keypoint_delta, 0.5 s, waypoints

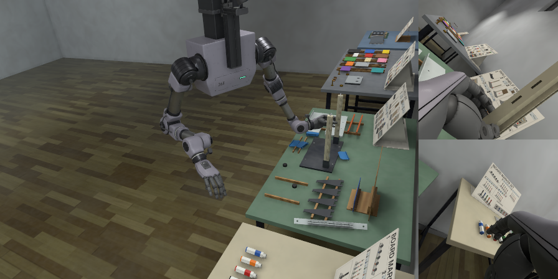R -68 870 1104, 4 96 -28, 59 -25 -77, 96, tips 15 -12 123, 26 105 124, 5 106 125, -16 106 122, -40 102 103. L 673 944 1772, 87 -2 -50, -50 4 -87, 15, tips 14 -30 124, 22 -60 124, 5 -60 125, -12 -59 121, -30 -58 109. Base. Camera 1095, -5 49 87, 99 10 0

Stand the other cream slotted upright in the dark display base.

R499499500502501499503500500t500500500i500500500r500500500 L500499500497501495501500503t500502499i500498500m500498500r500498500l500498500 B500500500
